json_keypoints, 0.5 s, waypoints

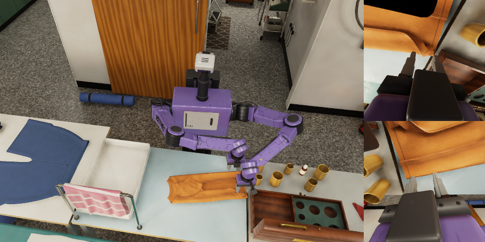R 332 198 875, -1 -1 -100, 11 -99 1, 44. L 460 241 871, 0 0 -100, -11 99 0, 44. Base. Camera 1224 -52 2215, -68 -3 -73, -6 100 1
{"right": {"points": [333.0, 198.9, 994.5, 328.8, 229.6, 874.3, 335.6, 166.4, 874.7]}, "left": {"points": [459.9, 241.3, 991.2, 456.6, 273.0, 871.1, 463.9, 209.3, 871.2]}, "base": [0.0, 0.0, 0.000]}

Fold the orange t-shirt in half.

{"right": {"points": [327.9, 221.6, 982.5, 323.0, 252.9, 862.5, 332.6, 190.0, 862.6]}, "left": {"points": [458.6, 241.5, 982.0, 454.2, 273.1, 861.9, 463.7, 209.7, 862.0]}, "base": [0.0, 0.0, 0.001]}
